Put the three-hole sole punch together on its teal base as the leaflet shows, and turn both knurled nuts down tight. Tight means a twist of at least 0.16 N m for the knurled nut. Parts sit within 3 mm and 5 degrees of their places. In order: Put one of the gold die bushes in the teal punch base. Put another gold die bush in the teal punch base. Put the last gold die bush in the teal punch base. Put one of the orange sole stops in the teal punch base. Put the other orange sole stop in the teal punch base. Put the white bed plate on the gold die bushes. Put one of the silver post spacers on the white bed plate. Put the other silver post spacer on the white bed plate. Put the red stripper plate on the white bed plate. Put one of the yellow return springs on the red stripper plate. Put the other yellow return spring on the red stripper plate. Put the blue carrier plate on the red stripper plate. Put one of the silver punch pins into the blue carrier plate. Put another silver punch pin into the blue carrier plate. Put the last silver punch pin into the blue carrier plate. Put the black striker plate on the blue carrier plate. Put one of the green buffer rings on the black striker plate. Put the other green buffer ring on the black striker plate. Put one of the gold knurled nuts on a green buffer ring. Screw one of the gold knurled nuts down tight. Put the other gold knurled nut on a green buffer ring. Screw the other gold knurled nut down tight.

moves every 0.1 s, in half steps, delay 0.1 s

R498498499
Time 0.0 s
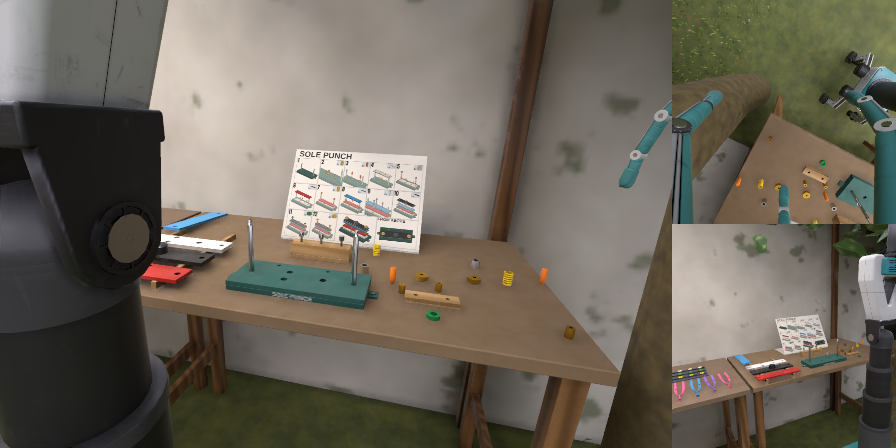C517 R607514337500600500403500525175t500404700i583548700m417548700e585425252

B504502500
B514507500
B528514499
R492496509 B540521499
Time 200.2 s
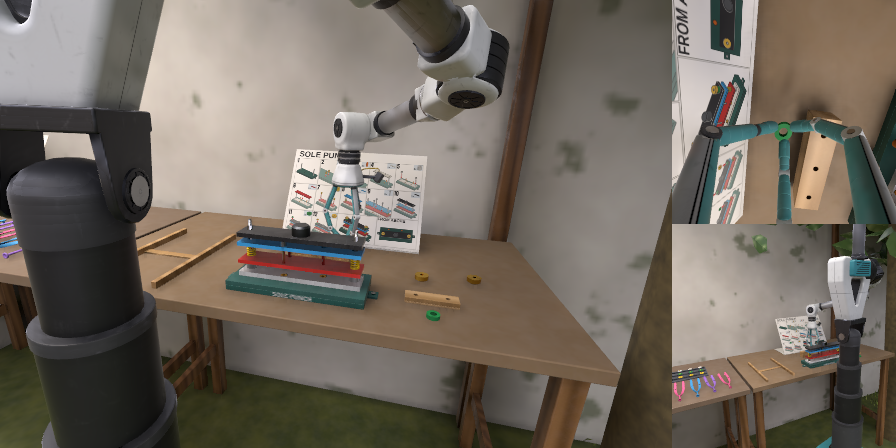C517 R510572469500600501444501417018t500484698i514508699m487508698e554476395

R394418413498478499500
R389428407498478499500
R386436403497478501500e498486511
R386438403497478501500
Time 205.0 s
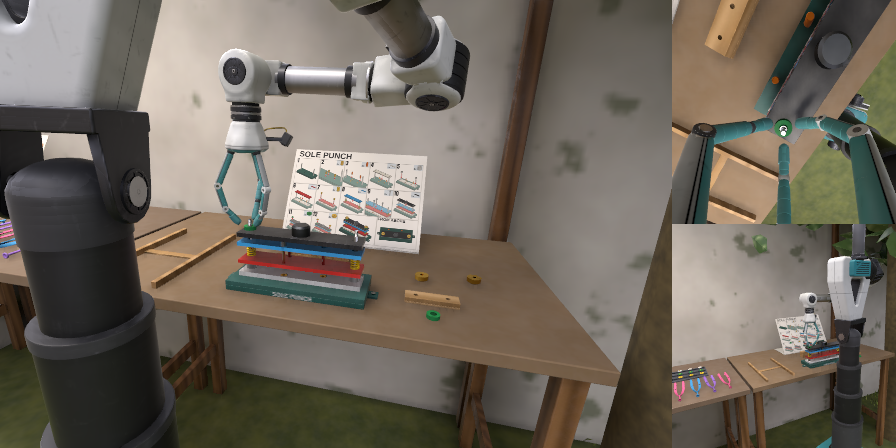C517 R458548424500600500478500402036t500475699i521512699m479512699e544476406

R582448469500508500500
R614466457500514500500
R638482448500522500500
R646492444498528499500
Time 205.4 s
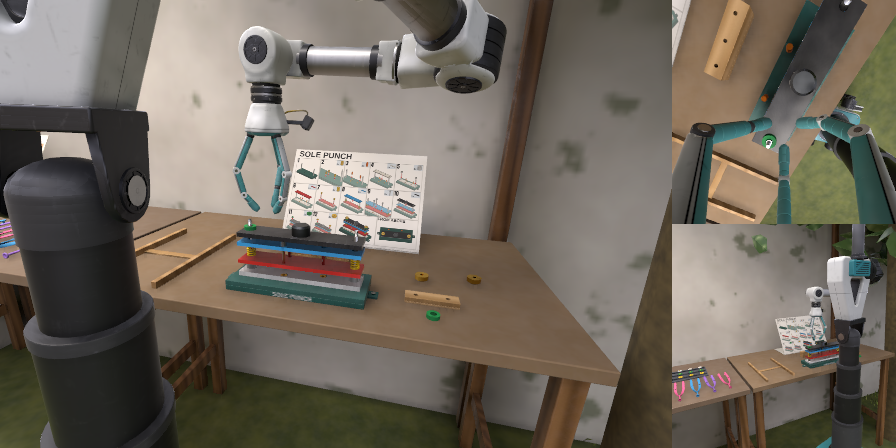C517 R474542418500600501471501404037t500475699i521513699m479512699e559468393

R646500444498530499500
R646504444498532499500
R646504444500532500500
R646504444501534498500
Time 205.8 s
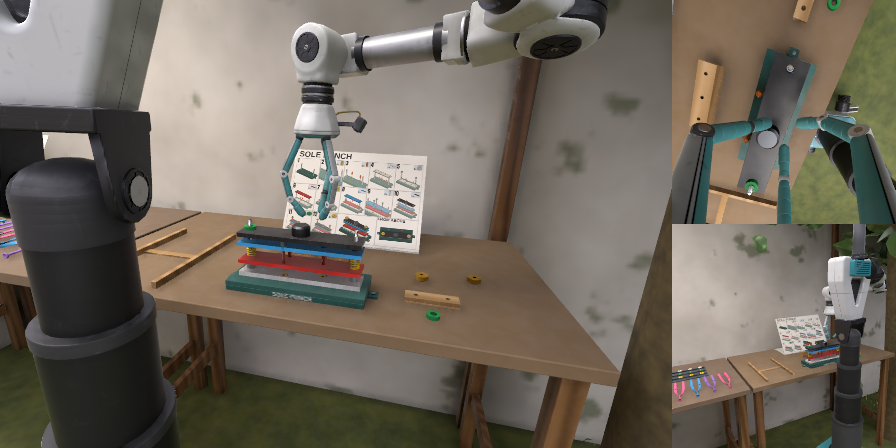C517 R496542410500600500456500410037t500475699i521513699m479512699e572460373

R646504444501534498500
R646506444498534499500
R644514446498532499500e507406350
R642526446500532500500
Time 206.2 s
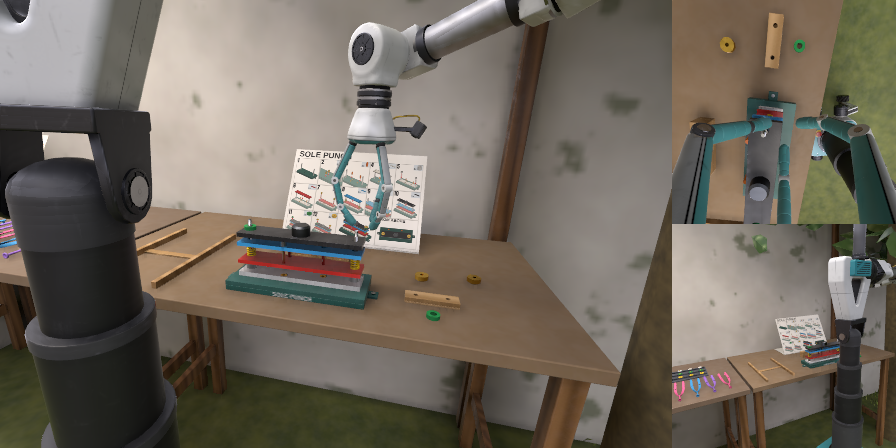C517 R521543401500600500440500420037t500475699i521513699m479512699e580445345

R632550450501532498500
R622574455501534498500
R598600463501532498500
R575618472500532500500
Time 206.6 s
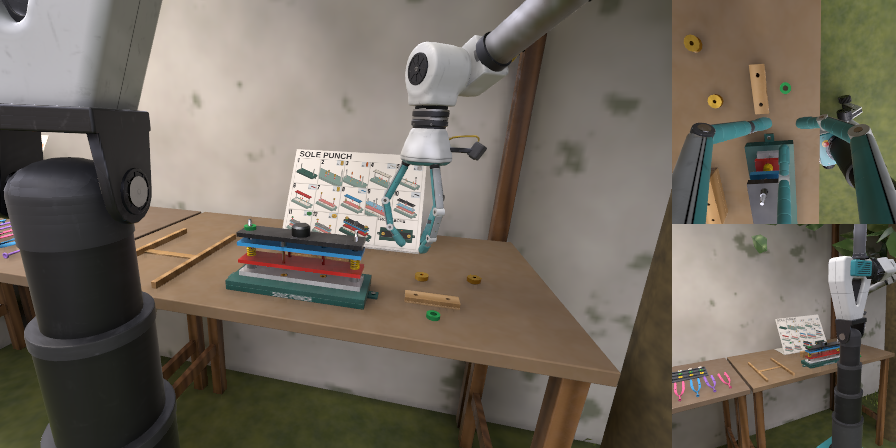C517 R543553393500600500426500433037t500475699i521513699m479512699e579433327

R546620480500526500500
R528610487501520498500
R512586493501512498500
R502564497
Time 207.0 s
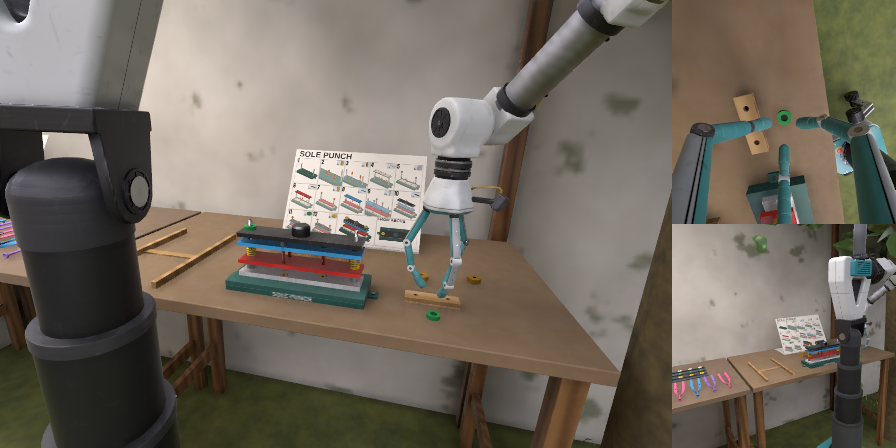C517 R552572390500600500417500445037t500475699i521513699m479513699e579437331

R497536498
R497516498
hold
hold
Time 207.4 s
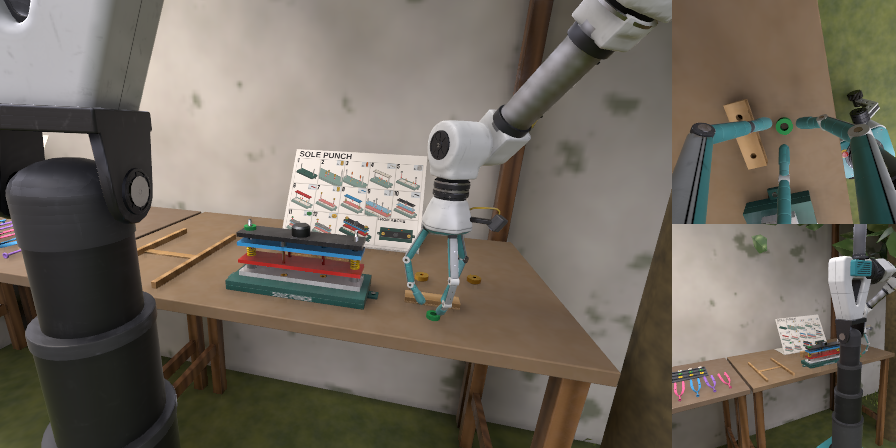C517 R552579390500600500416500446037t500475699i521513699m479513699e580441336

hold
R496510500500502500500
R494524498
R494530498
R497526498
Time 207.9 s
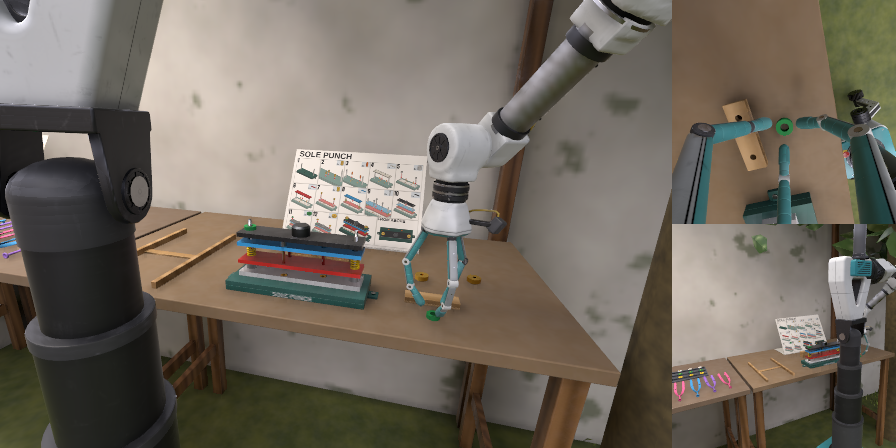C517 R552581390500600500415500447037t500475699i521513699m479513699e580442337

R497516498
hold
hold
Rt500502500i498499500m502499500
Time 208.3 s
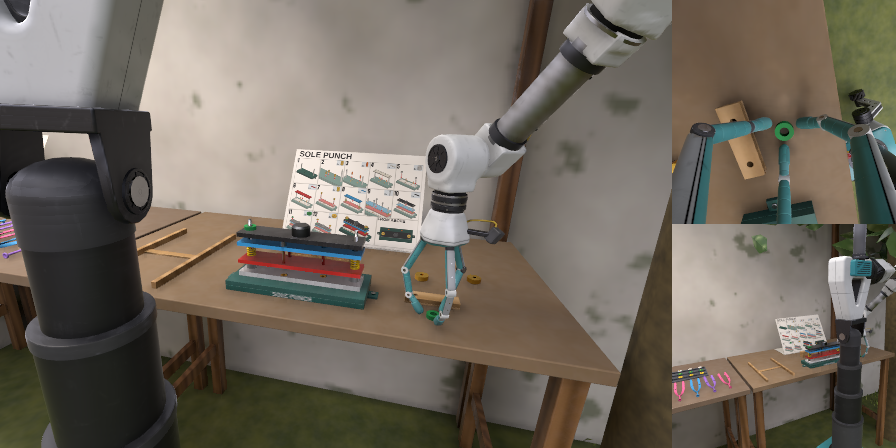C517 R552584390500600500415500447037t500475699i521513699m479512699e580444339

Rt500505500i496498500m504498500
hold
Rt500504500i496498500m504498500
Rt500504500i496498500m504498500
Rt500504500i496498500m504498500
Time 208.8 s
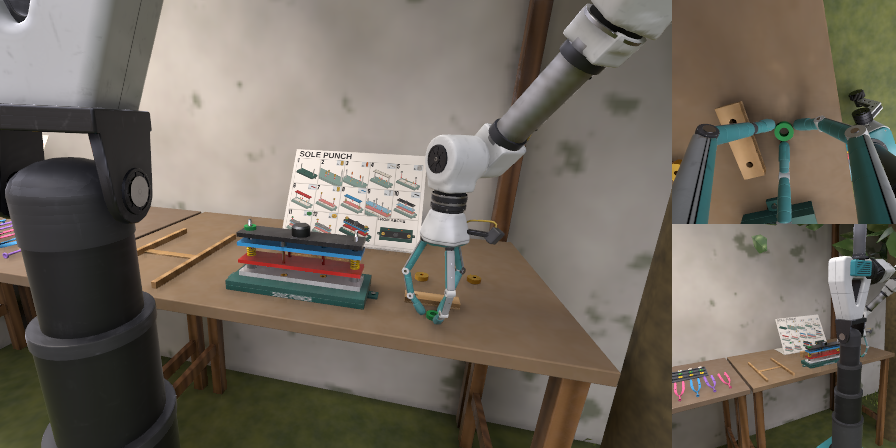C517 R552584390500600500415500447027t500480699i517510699m483510699e580444339

Rt500504500i496498500m503498500
Rt500501500i499499500m501499500
Rt500504499i494496498m506496498
Rt500508497i489493496m511493496
Rt500509496i488493495m512493495
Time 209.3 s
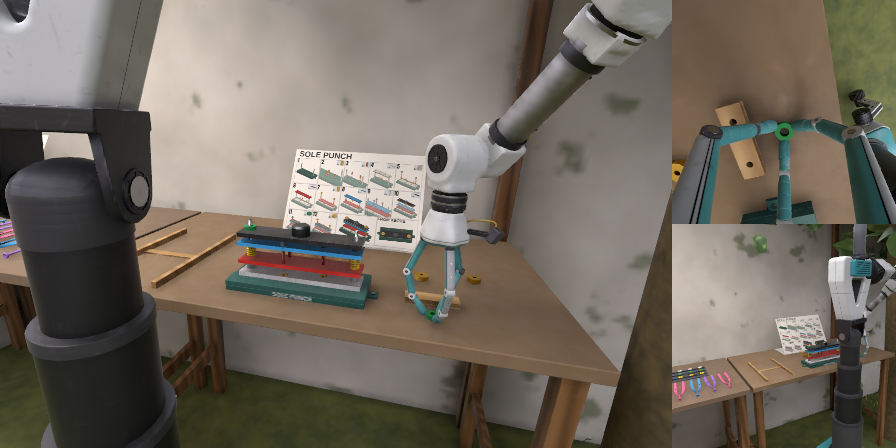C517 R552584390500600500415500447021t500483700i515509699m486508699e580444339

Rt500509497m511494496
hold
R497498498i489493496
Rt500507498
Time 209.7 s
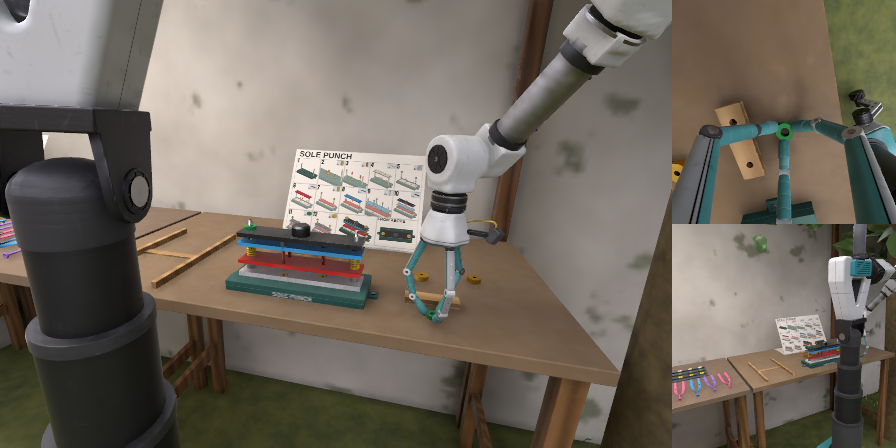C517 R552584390500600500415500447018t500485698i514508699m487508699e580444339

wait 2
R496476500500498500500
R492452502500496500500
R475418513500484500500
R454398523500470500500
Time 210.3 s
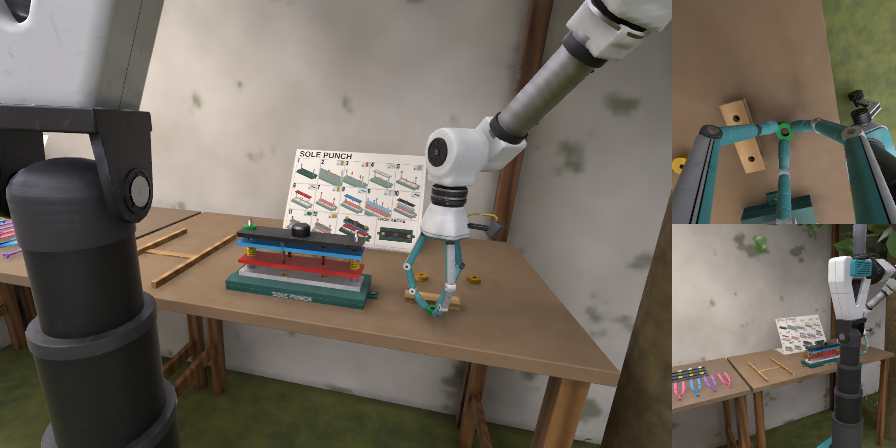C517 R552580391500600500416500446018t500485698i514508699m487508699e580443338

R431386537500454500500
R410386547500446500500
R399392554498440499500
R391400558498440499500m511496496
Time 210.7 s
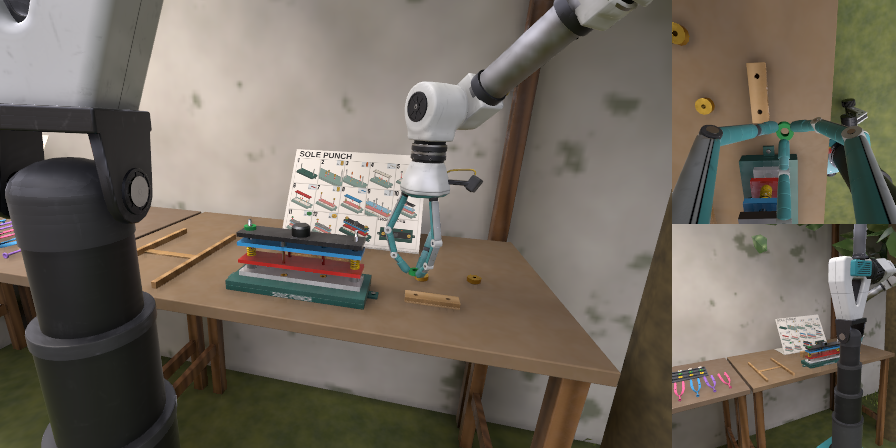C517 R538560398500600500436500423018t500485698i514508699m487508699e580439336

R393412559500438500500
R397422557500440500500
R408436550500446500500
R422454540500456500500
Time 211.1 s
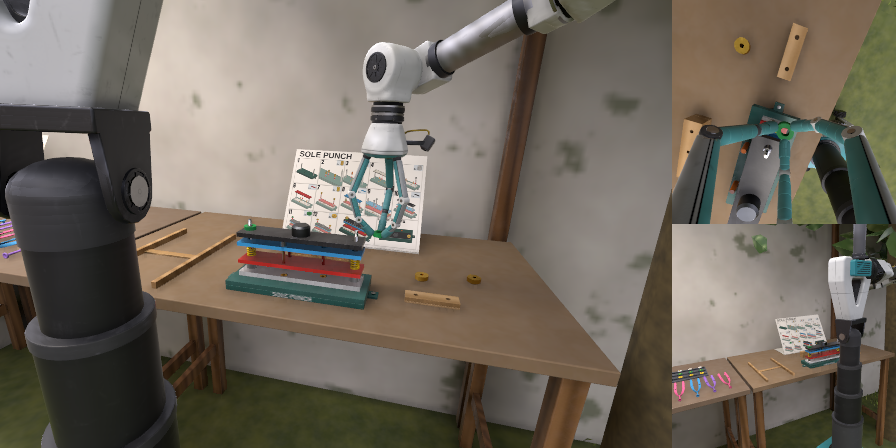C517 R521547408500600500466500406018t500485698i514508699m487508698e580447347

R447482527500472500500
R467504514
R485510505
Rm509494497
